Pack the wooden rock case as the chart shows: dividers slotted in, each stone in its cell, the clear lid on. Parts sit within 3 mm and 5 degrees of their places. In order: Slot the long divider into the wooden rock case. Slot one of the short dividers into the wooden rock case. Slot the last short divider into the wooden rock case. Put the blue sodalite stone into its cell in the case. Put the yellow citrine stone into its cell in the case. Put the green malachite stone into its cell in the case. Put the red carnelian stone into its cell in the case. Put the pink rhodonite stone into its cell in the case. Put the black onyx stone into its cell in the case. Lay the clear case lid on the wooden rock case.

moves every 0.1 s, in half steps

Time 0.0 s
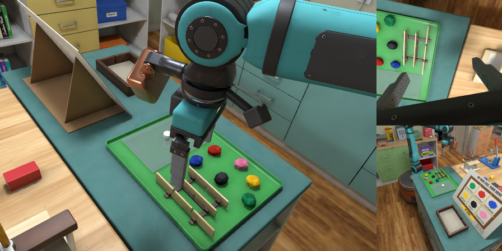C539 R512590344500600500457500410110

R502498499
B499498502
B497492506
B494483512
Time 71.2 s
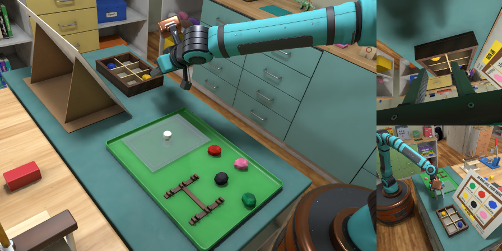C539 R492626475456572554422500437041

R579498373515506513500
R579498371513506512500
R579498371512508510500
R579498371510510507500
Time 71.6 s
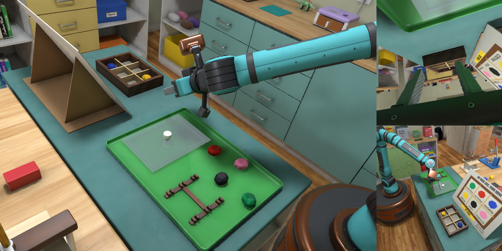C539 R505626452453563562420500440055

R579498371507510504500
R579498371503508503500
R582498370500508500500
R582500370495508496500
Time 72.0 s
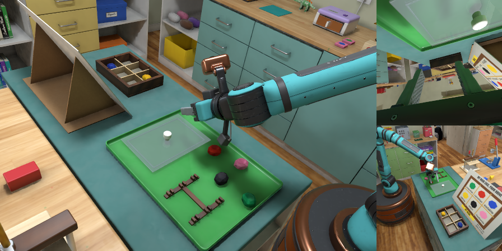C539 R520625426455559567416499445055

R582500368492510493500
R580500367488510490500
R582500368484510489500
R582498368481508488500
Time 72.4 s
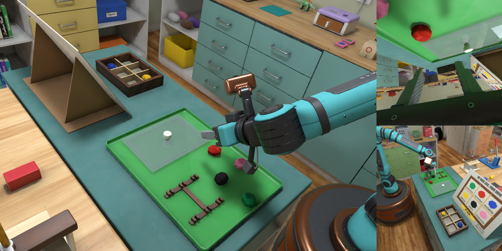C539 R534626403462565566413499450055

R583500366479508488500
R581504365477508485500
R580514367479508486500
R569532383481506488500
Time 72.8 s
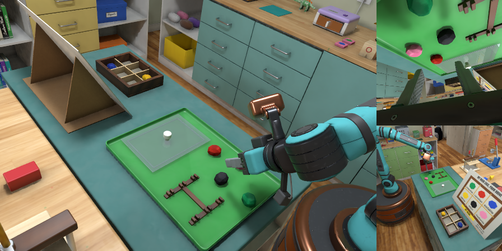C539 R548627379469574559411499454055

R559550405482504489500
R536558440486504492500
R519552470
R505534489
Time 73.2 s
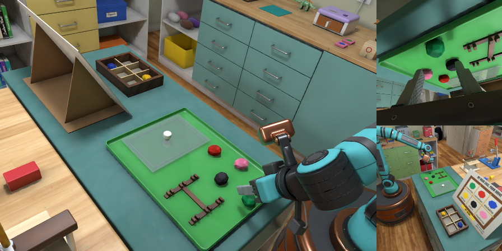C539 R553636369473579555410500456055

R502514499497500497500
R502502501
hold
hold
hold
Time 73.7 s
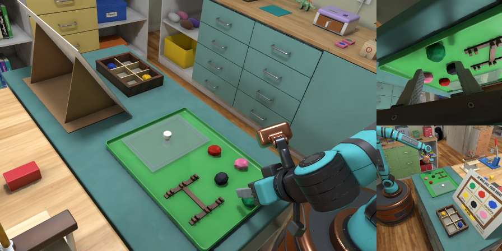C539 R553638369474580554410500456055

hold
R501498502
R501500502
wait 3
R501510502
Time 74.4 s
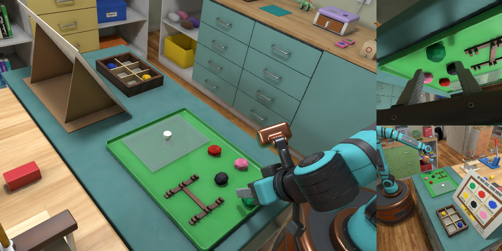C539 R553638369474580554410500456055

R501524502
R501528502
R502524501
hold
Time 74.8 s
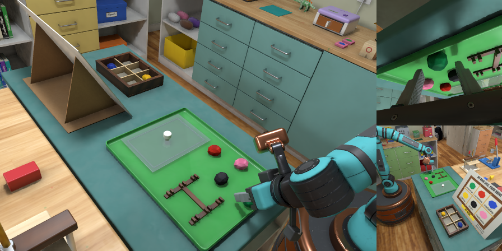C539 R553643369474580554410500456055

hold
hold
R502498501500500500460
R502498501500500500460
